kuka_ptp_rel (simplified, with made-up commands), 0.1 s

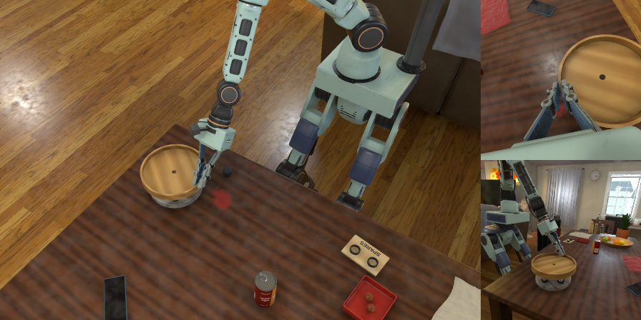R joints 50 47 27 112 18 -4 127, 583 -204 97, 55 0 -84, 0 -100 0, 6. Torso joints 334. Camera 1171 373 1147, -52 -38 -76, -58 81 -1

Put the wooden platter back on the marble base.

PTP_REL {A1 0.20, A2 0.66, A3 0.11, A4 -0.15, A5 -0.18, A6 -0.39, A7 -0.23}
GRIP(0.5)
